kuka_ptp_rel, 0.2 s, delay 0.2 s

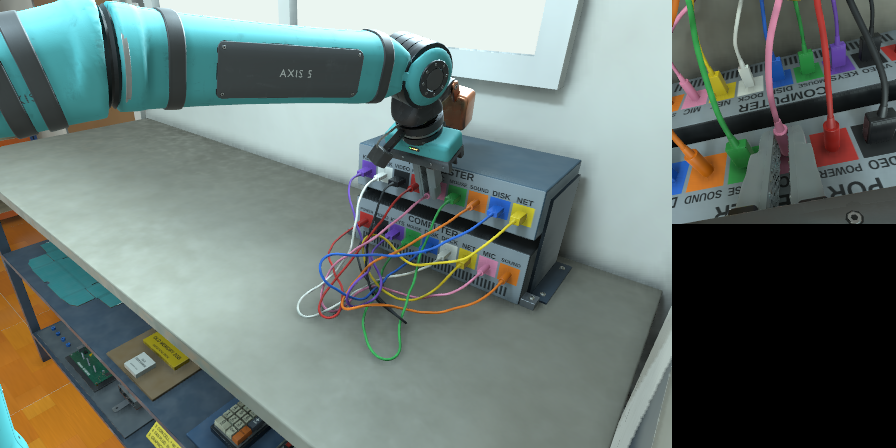R joints 16 1 95 8 61 -18, 735 -165 172, 42 0 -91, 0 100 0, 9. Base. Camera 99 -491 465, 68 57 -46, 65 -76 1

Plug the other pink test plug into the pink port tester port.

PTP_REL {A1 -0.16, A2 0.65, A3 -0.71, A4 -0.09, A5 0.05, A6 0.19}
GRIP(0.2)
